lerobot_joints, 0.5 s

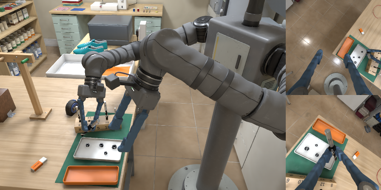R joints 71 23 -59 72 -129 81 -84, 725 -44 131, 35 50 -80, 90 7 44, 10. L joints 95 35 -71 84 -144 114 4, 685 205 296, 44 -4 -90, -7 -100 1, 70. Camera 820 601 715, -37 -73 -57, -89 45 0
{"right_j1.pos": 71.0, "right_j2.pos": 22.8, "right_j3.pos": -59.4, "right_j4.pos": 71.6, "right_j5.pos": -128.7, "right_j6.pos": 81.4, "right_j7.pos": -84.1, "right_grip.pos": 8, "left_j1.pos": 95.0, "left_j2.pos": 35.3, "left_j3.pos": -70.7, "left_j4.pos": 84.0, "left_j5.pos": -143.6, "left_j6.pos": 113.9, "left_j7.pos": 4.2, "left_grip.pos": 57}

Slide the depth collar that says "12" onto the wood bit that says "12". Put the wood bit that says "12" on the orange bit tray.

{"right_j1.pos": 77.8, "right_j2.pos": 13.4, "right_j3.pos": -71.1, "right_j4.pos": 65.3, "right_j5.pos": -136.4, "right_j6.pos": 83.2, "right_j7.pos": -94.2, "right_grip.pos": 0, "left_j1.pos": 96.7, "left_j2.pos": 37.9, "left_j3.pos": -71.9, "left_j4.pos": 83.2, "left_j5.pos": -144.2, "left_j6.pos": 115.9, "left_j7.pos": 4.7, "left_grip.pos": 57}
